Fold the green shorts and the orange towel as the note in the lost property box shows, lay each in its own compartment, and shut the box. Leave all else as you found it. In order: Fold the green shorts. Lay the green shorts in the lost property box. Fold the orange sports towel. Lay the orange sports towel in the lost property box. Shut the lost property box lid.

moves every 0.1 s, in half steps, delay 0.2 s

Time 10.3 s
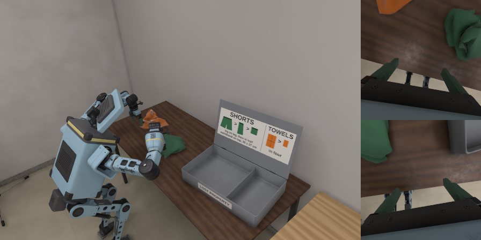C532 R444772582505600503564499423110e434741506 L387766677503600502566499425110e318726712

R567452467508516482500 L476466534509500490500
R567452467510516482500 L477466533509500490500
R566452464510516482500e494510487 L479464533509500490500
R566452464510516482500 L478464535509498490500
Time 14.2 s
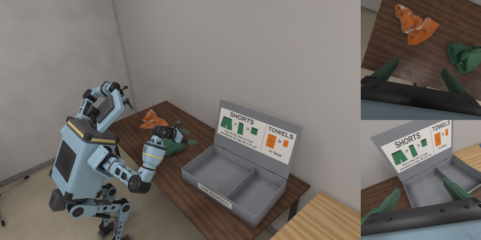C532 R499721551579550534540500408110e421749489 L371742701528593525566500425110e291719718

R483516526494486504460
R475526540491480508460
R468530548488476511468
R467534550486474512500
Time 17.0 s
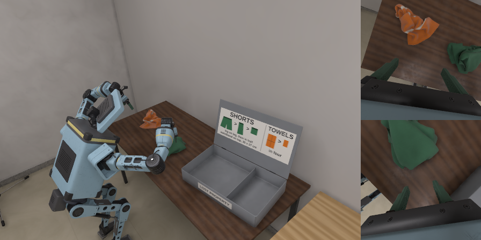C532 R458775611501597524598495519060e443744525 L371742701528593525567500425110e291719718

R481544532484474497500
R479544531485474495500e510494547
R480544529485472495500e507492549
R482542530484472497500e506500552 L500500500
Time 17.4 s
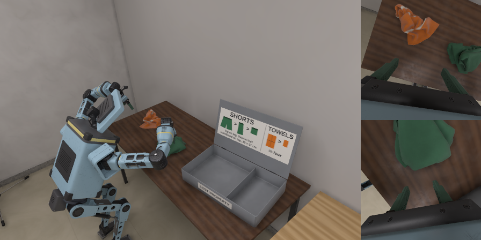C532 R453785619499599513592496540060e445745535 L371742701528593525567500425110e291719718

R484542529484474497500e506506554
R488534524489480496500
R491526516492486498500
R496512507496492499500
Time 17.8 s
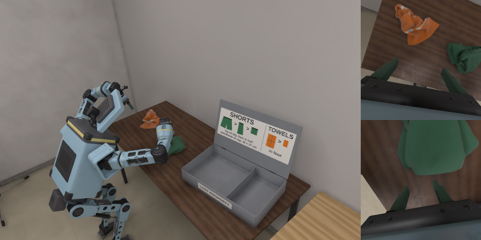C532 R450793625500600502582499557060e446745546 L371742701528593525567500425110e291719718

hold
R500500500
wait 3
R500498500
hold
R500498500
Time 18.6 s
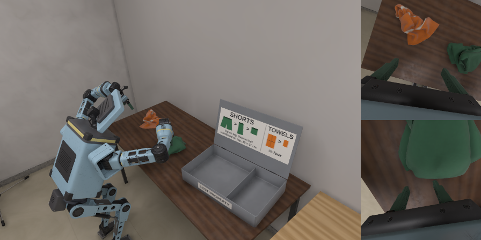C532 R449795626500600500580500560060e446746548 L371742701528593525566500425110e291719718

hold
hold
R501510503
R501522503
R501536503
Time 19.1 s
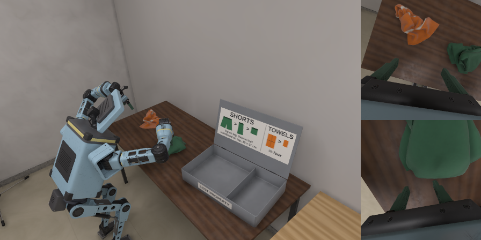C532 R449795626501600500580500560060e446746548 L371742701528593525566500425110e291719718

R503544505
R503546505
R503546505
R503546505
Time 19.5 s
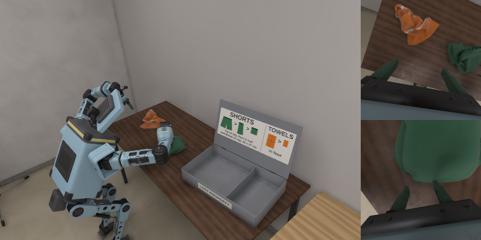C532 R450804627500600500580500560060e447750549 L371742701528593525567500425110e291719718

R503546505e500512506
R503536505
R501526503
R500514500
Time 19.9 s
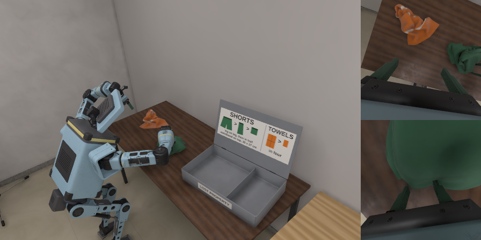C532 R450813628501600500580500560060e447753550 L371742701528593525566500425110e291719718

R500504500
hold
R500502500
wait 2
R500506500
R500510500
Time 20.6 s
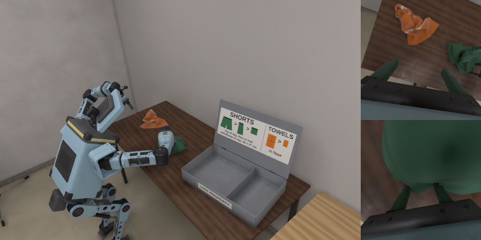C532 R450815628501600500580499560060e447754550 L371742701528593525567500425110e291719718

R500510500
hold
hold
hold
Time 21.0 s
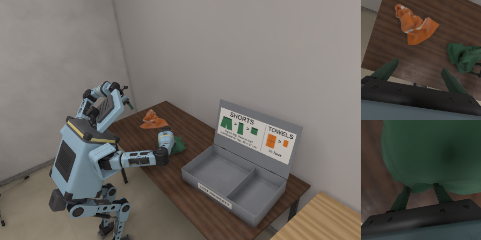C532 R450816628501600501580499560060e447754550 L371742701528593525566500425110e291719718

hold
R500508500497500503490
R500508500497500503490
R500508500499500502490
R499508497499500502490
R497508497497500501490
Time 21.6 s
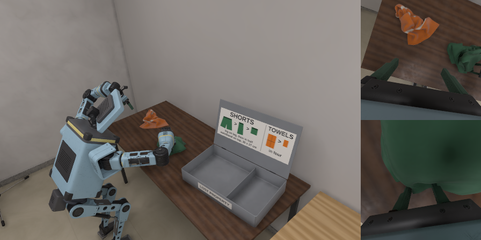C532 R451816628501600500580499560050e447754550 L371742701528593525567500425110e291719718

R497508497497500501490
R499508497497500501490
R499508497497500501490
R499508497497500501490
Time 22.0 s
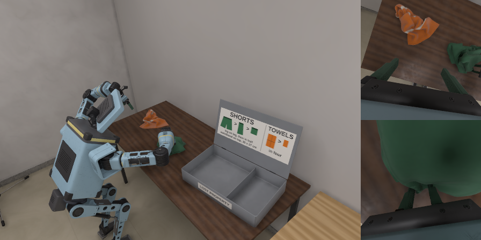C532 R451816628501600501580499560030e447754550 L371742701528593525567500425110e291719718

R499508497499500502490
R499508497499500502490
R499508497497500501493
R498508499497500501493
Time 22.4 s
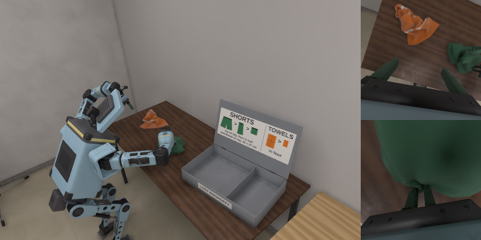C532 R451816628501600501580499560013e447754550 L371742701528593525566500425110e291719718

R498508499
hold
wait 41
R498490499499500502500 L502500501500504500500
R498470499501500503500 L502500501501510498500
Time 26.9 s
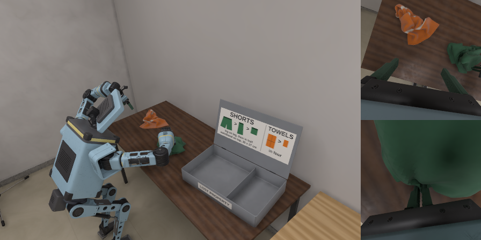C532 R451816628501600500580499560007e447754550 L371742701528593525566500425110e291719718

R499446502503500503500 L502500501501516496500
R497430503505500504490 L503500499503520497500
R497424503507500504500e499466491 L501500498503520497500
R499424504506500506500 L503500499501520496500
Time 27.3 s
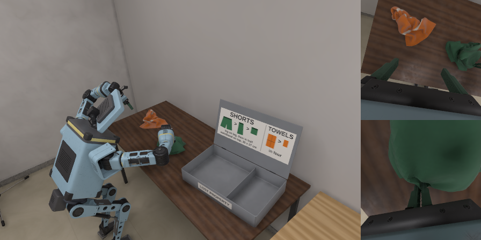C532 R450805628498600503580500559005e447751549 L371741701532592523558500418110e289721719

R498422506506500506500 L503500499501522496500
R496424507510500507500 L503500499502522494500
R496426507514502509500 L503500497502520492500
R495424509517502512500 L503500497502520492500
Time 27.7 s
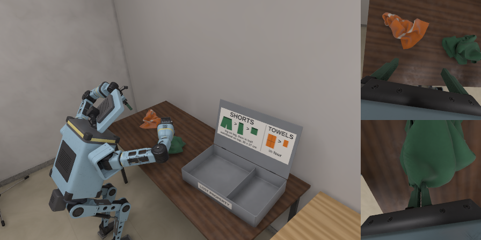C532 R449788629493599509580500560005e446745547 L372741700539590518544500410110e287723721

R493424510520502515500e496480486 L505498497501522492500
R494424511520502515500 L505498497501522490500
R494422511521504513500 L503500497501520490500
R494422513521504513500 L504500495501520492500
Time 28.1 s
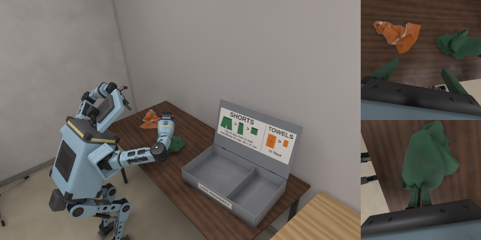C532 R448771631484596523581500558005e446741545 L373741699547587513529498404110e283726722

R493422515521502513500 L506498496501520492500
R493424515520502515500e496482499 L506500496501522490500
R492422512520504515500 L504500495501522490500e482512503
R492420512521504513500 L504498495503520490500
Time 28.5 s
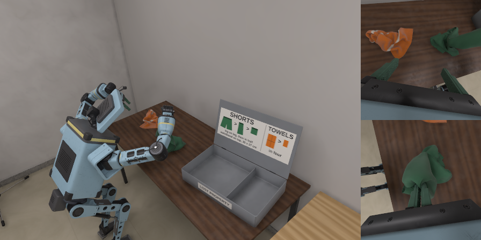C532 R447754634475589538583499556005e445738544 L374741698555584505513498401110e280730723

R492420512521502513500 L504498493503520490500
R494422513520502515500 L504500493501522492500
R493422515520504515500 L506500496501522492500
R492420512521504513500e496480505 L506498496501520492500
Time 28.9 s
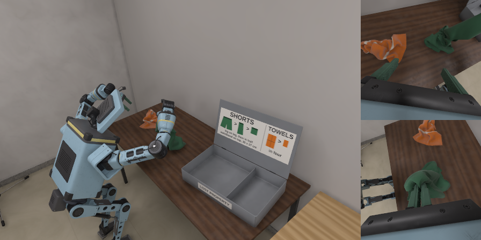C532 R445737637467579551584500554005e444735545 L374741697560580497497499400110e277733724

R493420510520504511500e494478504 L504498493499520491500
R493420508520504511500e494482504 L502498492499520491500
R494420511519502512500e493482508 L504498495498518493500
R494418511520502511500 L504496493498518493500
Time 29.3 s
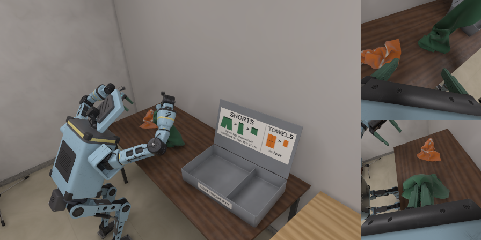C532 R443719639462568563586500552005e443730546 L375740696564576487481500402110e276736725

R493418508520504511500 L505498491498518493500
R493420508520504511500 L505496491496518492500
R495418509522504511500 L505496491496518492500
R495418509522504511500e491478510 L505494491498518493500
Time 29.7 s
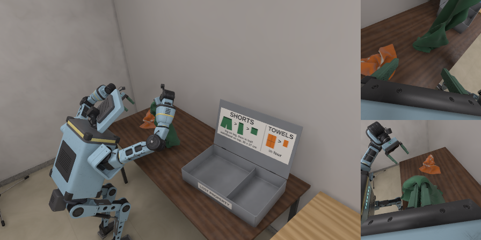C532 R442702641459555573587500550005e442726550 L376739694566572477468499405110e276739725

R496418507520504511500e487474506 L506494489498518493500
R494418506520504511500 L506494489498518493500
R493418508520504511500 L505494491498516493500
R495422509520504511500 L505494491496516494500
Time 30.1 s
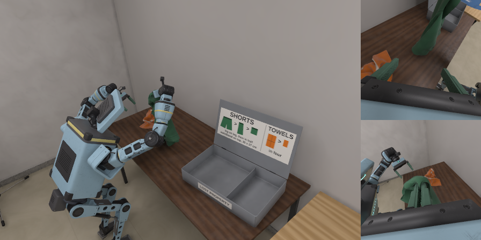C532 R441684643457540581588500547005e440720553 L378738692566568467455500411110e277741726

R496434505518504510500 L505494491497514495500
R497452503513502506500 L502498494499510496500
R499474502508502502500 L501498496499506497500
hold
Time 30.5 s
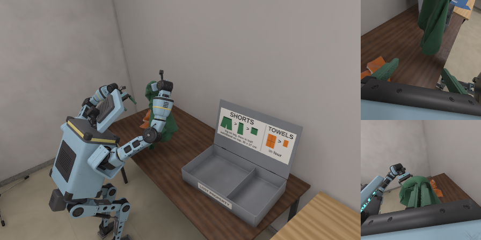C532 R440670644456528586589500545005e437716557 L378737690564565459446500416110e279743726

hold
hold
hold
hold
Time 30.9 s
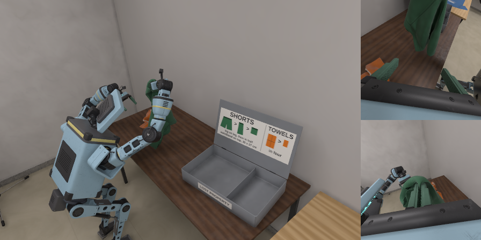C532 R440669644457526586589500545005e437716557 L379737690564564458445500416110e279743726

hold
hold
hold
hold
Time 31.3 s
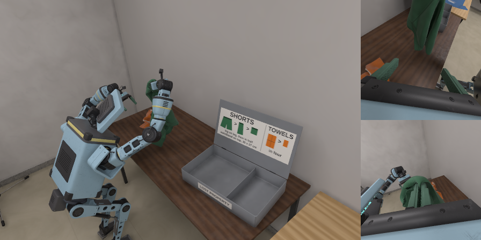C532 R440669644457527586589500545005e437716557 L379737690564564458445500416110e279743726

hold
hold
hold
hold
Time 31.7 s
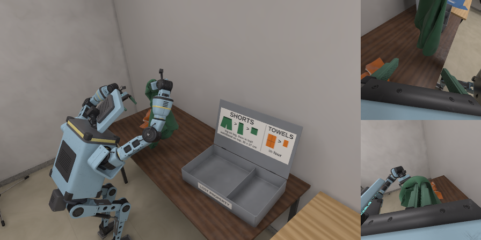C532 R440669644457527586589500545005e437716557 L379737690564564458445500416110e279743726

hold
hold
hold
hold
